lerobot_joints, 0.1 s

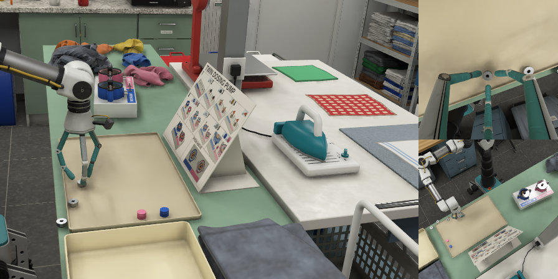R joints 63 99 -84 93 -87 68 -35, 329 -597 35, -1 0 -100, -88 -48 0, 36, tips 0 -25 199, 21 13 200, -21 12 199. Torso joints 415. Base. Camera 61 -1924 752, 41 82 -40, 91 -42 7
{"j1.pos": 63.0, "j2.pos": 99.4, "j3.pos": -84.4, "j4.pos": 93.3, "j5.pos": -86.9, "j6.pos": 68.2, "j7.pos": -35.2, "grip.pos": 21, "thumb_x.pos": 0.0, "thumb_y.pos": -24.8, "thumb_z.pos": 199.3, "index_x.pos": 21.3, "index_y.pos": 12.5, "index_z.pos": 199.5, "middle_x.pos": -21.1, "middle_y.pos": 11.9, "middle_z.pos": 199.4, "t1.pos": 415.3, "forward.pos": 0.0, "left.pos": 0.0, "turn_left.pos": 0.0}

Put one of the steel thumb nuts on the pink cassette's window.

{"j1.pos": 62.7, "j2.pos": 98.8, "j3.pos": -84.8, "j4.pos": 92.9, "j5.pos": -87.0, "j6.pos": 67.6, "j7.pos": -35.0, "grip.pos": 21, "thumb_x.pos": 0.0, "thumb_y.pos": -25.0, "thumb_z.pos": 199.3, "index_x.pos": 21.5, "index_y.pos": 12.8, "index_z.pos": 199.6, "middle_x.pos": -21.5, "middle_y.pos": 12.0, "middle_z.pos": 199.5, "t1.pos": 415.3, "forward.pos": 0.1, "left.pos": 0.1, "turn_left.pos": 0.0}
